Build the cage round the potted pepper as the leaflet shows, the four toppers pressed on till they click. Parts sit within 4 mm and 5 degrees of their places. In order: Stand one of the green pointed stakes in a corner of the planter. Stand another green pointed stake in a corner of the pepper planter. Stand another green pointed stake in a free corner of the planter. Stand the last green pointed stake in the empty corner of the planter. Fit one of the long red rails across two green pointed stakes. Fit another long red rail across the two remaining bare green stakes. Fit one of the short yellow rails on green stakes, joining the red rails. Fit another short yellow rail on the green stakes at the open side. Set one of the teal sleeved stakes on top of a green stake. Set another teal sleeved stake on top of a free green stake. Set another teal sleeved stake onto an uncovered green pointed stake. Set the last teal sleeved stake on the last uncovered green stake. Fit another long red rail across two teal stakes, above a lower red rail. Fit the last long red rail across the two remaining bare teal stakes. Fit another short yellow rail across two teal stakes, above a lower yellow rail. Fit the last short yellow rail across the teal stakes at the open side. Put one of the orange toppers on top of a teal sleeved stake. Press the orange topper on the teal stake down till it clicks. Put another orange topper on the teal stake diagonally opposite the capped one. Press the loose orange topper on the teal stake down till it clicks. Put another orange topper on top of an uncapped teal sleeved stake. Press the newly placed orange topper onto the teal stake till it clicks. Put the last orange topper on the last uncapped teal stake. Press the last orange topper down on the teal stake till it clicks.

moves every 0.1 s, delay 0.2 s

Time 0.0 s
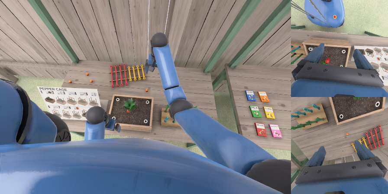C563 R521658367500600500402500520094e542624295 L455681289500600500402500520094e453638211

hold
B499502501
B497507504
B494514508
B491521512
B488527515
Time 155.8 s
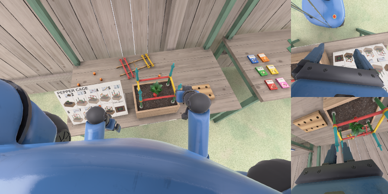C563 R551649330498578562400500497023e560650229 L455681289500600500402500520094e452638211

B509501550
B510501556
B510501560
B511501564
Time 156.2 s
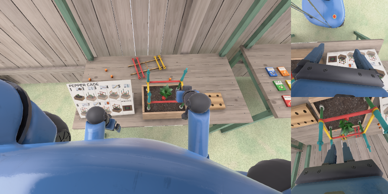C563 R551649330498578562400500497023e560650230 L455681289500600500402500520094e452638211

B512501568
B513501572
B513502575
B513502578
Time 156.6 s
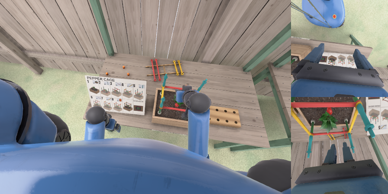C563 R551649330498578562400500497023e560650229 L455681289500600500402500520094e453638211

B513502579
B514501581
B514501582
B514502583
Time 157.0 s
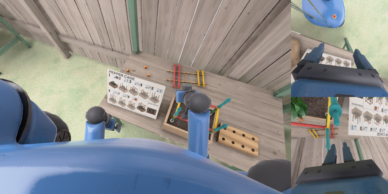C563 R551649330498578562400500497023e560650229 L455681289500600500402500520094e452638211

B514502582
B514501581
B514501580
B514502579
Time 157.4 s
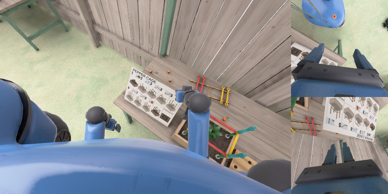C563 R551649330498578562400500497023e560650229 L455681289500600500402500520094e452638211

B513502576
B512501573
B512501570
B512501567
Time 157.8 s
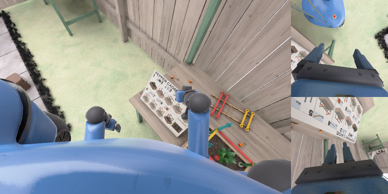C563 R551649330498578562400500497023e560650229 L455681289500600500402500520094e452638211

B511501562
B510501557
B509501552
B508501547
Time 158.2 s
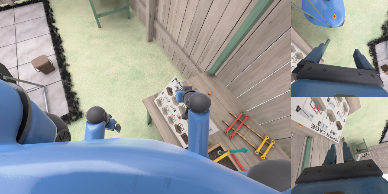C563 R551649330498578562400500497023e560650229 L455681289500600500402500520094e453638211

B507501542
B506500535
B505500529
B504500522
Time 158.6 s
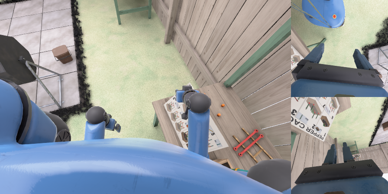C563 R551649330498578562400500497023e560650229 L455681289500600500402500520094e453638211

B503500516
B501500510
hold
hold
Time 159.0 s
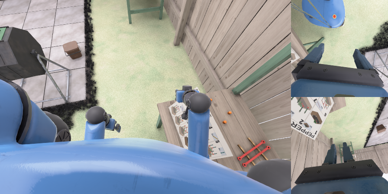C563 R551649330498578562400500497023e560650229 L455681289500600500402500520094e453638211

hold
hold
hold
hold
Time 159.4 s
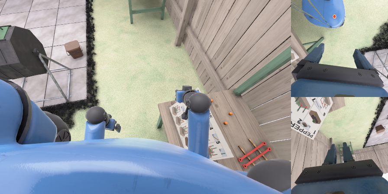C563 R551649330498578562400500497023e560650229 L455681289500600500402500520094e453638211

R500503500e500503500 L500503500e500503500
R500509500e500509500 L500509500e500509500
R500513500e500514500 L500513499e500514500
R500511500e500512501 L500511500e500512500
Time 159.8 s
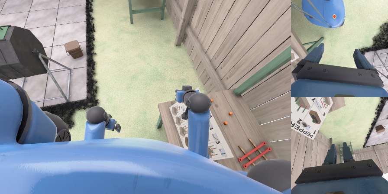C563 R551649330498578562400500497023e560650229 L455681289500600500402500520094e452638211

Re500506501 Le500506500
hold
hold
hold
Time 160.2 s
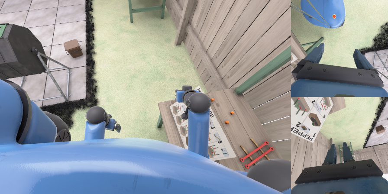C563 R551649330498578562400500497023e560650229 L455681289500600500402500520094e452638211

R512501497499502500500
R526501495498505500500
R539500493497508500500
R547500491497509500500
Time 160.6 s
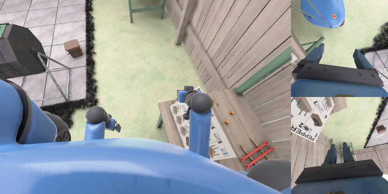C563 R555649330499579561400500499023e560650229 L455681289500600500402500520094e453638211

R551501490497510500500
R552502489496510500503
R552504488496510500500
R551506487496510500500
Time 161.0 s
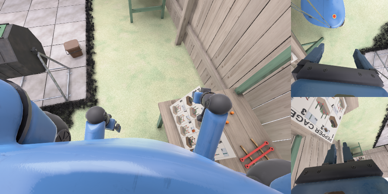C563 R576650325507582557401499513023e559650229 L455681289500600500402500520094e452638211

R551508485496511500500
R550511484496511501500
R548514482496511501500
R547516480496511501500
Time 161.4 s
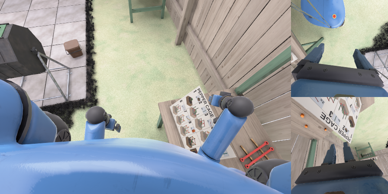C563 R598653319514585551404499528026e559650232 L455681289500600500402500520094e453638211

R546518478496511501500
R544520478496511501500
R542523476496511501500
R540525475496510501500
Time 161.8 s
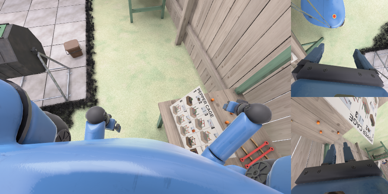C563 R619660310520588543410499543026e560650234 L455681289500600500402500520094e453638211

R539526475496510501500
R538526474496510501500
R537527473497510502500
R537528473497511502500
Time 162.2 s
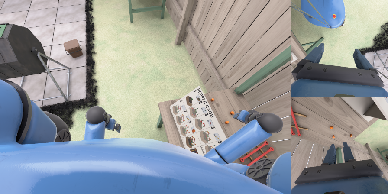C563 R636671299523591535418499557026e562650236 L455681289500600500402500520094e453638211

R538527474497511502500
R538527474497510502500
R538527474496510502500
R537527474496510502500
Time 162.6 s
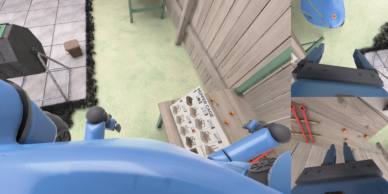C563 R653684287524593527427499569026e567649238 L455681289500600500402500520094e453638211

R537526474497510502500
R537526474498510502500
R537527474498510502500
R536528475497510502500
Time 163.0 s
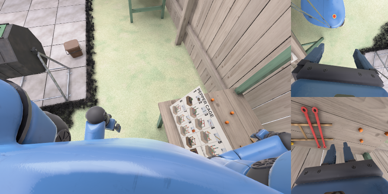C563 R669696275524595519439499579026e577648240 L455681289500600500402500520094e453638211

R534531477497510502500
R530535480498508502500
R521539485499506502500
R513541491499504501500
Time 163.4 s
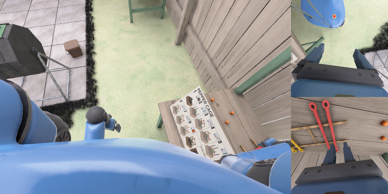C563 R684709264523597513451500587026e591644241 L455681289500600500402500520094e453638211

R506533496
R501522499
R500511501
hold
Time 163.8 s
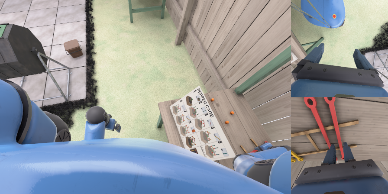C563 R689725260521597511455500589026e603638241 L455681289500600500402500520094e452638211

hold
R500500500
R500501500
R500508501
R500515501500500500474
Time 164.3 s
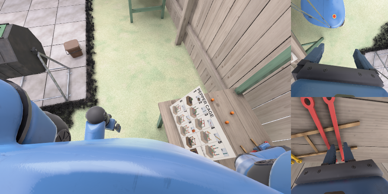C563 R689727260522597511455500589026e604638242 L455681289500600500402500520094e453638211

R500517501
R500514500
R500507500
hold
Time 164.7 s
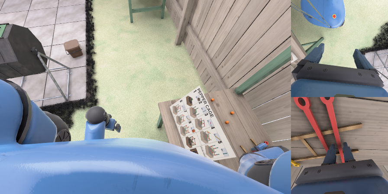C563 R689732260522597511455500589020e608635242 L455681289500600500402500520094e453638211

hold
hold
hold
hold
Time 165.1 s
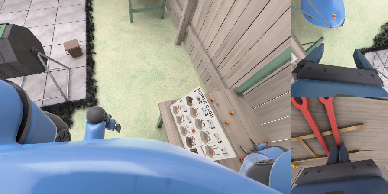C563 R690733261522597511455500589011e611634243 L455681289500600500402500520094e453638211

R498491500
R498477501
R498462505500499500500
R495454510500497500500
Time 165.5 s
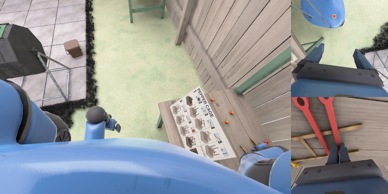C563 R689731261522597511455500589011e608635242 L455681289500600500402500520094e452638211

R490454519500494500500
R486459528500491500500
R484464535500489500500
R483468539500488501500
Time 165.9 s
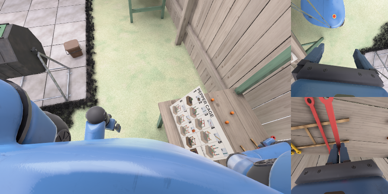C563 R686712267521597512449501586011e598641242 L455681289500600500402500520094e453638211

R482470540500488501500
R482470540501488500500
R482470540501487500500
R481470540500487501500
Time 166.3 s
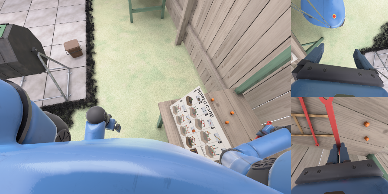C563 R678697284519597515435501576011e593642246 L455681289500600500402500520094e452638211

R482470540500488501500
R482470540500488500500
R482470540500488500500
R482470540501488501500
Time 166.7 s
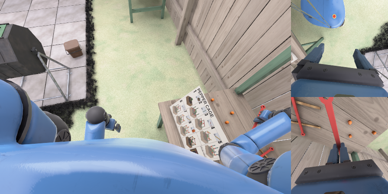C563 R671684302515597519421500562011e593642252 L455681289500600500402500520094e452638211

R481471540501487501500
R481470540500487500500
R482470539500488500500
R482470539500488500500
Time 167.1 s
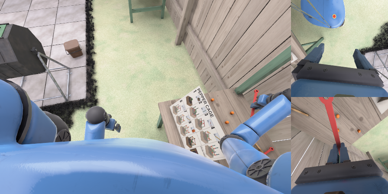C563 R662671320511597522411500545011e595639260 L455681289500600500402500520094e452638211

R482470539500488500500
R482470539500488500500
R482471537500488501500
R483474534501489501500
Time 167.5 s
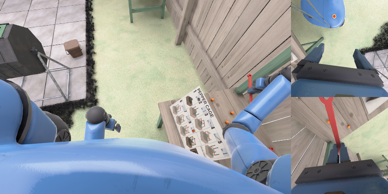C563 R655658337507597523404501528011e598633271 L455681289500600500402500520094e452638211

R487480526501492500500
R492486518500495500500
R496492509500497500500
hold
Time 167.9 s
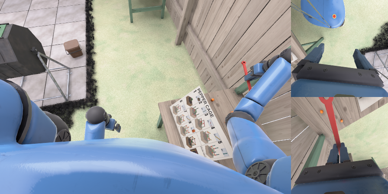C563 R648648351503597524401500514011e600626281 L455681289500600500402500520094e453638211

hold
hold
hold
B497499500
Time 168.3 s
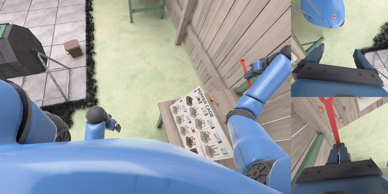C563 R647646352503597524401500512011e600624283 L455681289500600500402500520094e452638211

R500500500 B492498499
B486496498
B480494498
B474493498
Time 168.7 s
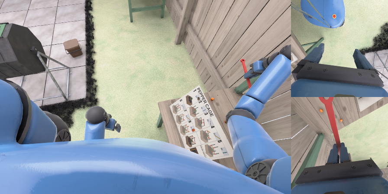C563 R647647352503597524401500512011e600624282 L455681289500600500402500520094e453638210

B469492497
B464490496
B459488496
B455488495
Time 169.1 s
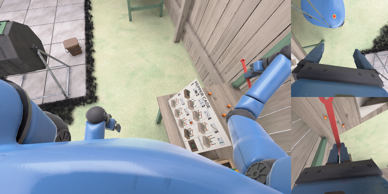C563 R647646352503597524401500512011e600624285 L455681289500600500402500520094e452638213

B451487495
B447485495
B443484494
B441484494
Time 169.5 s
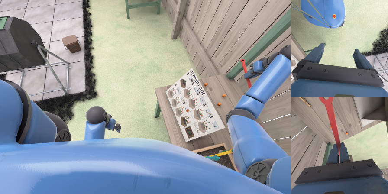C563 R647646352503597524401500512011e599624286 L455681289500600500402500520094e452638213

B439483494
B436482493
B434482493
L500500499 B432482493
